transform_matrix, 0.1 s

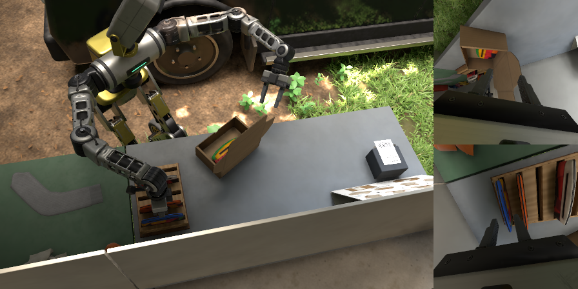R 595 -319 932, 8 -6 -100, -82 57 -10, 34. L 576 284 969, 33 -71 -62, 94 17 30, 55. Base. Camera 993 -538 2146, -32 39 -87, 72 70 5
right matrix: -0.570 -0.818 0.077 0.595 -0.821 0.568 -0.056 -0.319 0.002 -0.095 -0.995 0.932; gripper: 0.034
left matrix: 0.104 0.938 0.331 0.576 0.686 0.173 -0.707 0.284 -0.720 0.301 -0.625 0.969; gripper: 0.055
base: 0.000 0.000 0.000

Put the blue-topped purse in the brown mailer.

right matrix: -0.570 -0.821 0.040 0.598 -0.821 0.569 -0.032 -0.323 0.003 -0.052 -0.999 0.914
left matrix: 0.104 0.938 0.331 0.576 0.685 0.173 -0.707 0.284 -0.721 0.301 -0.625 0.969
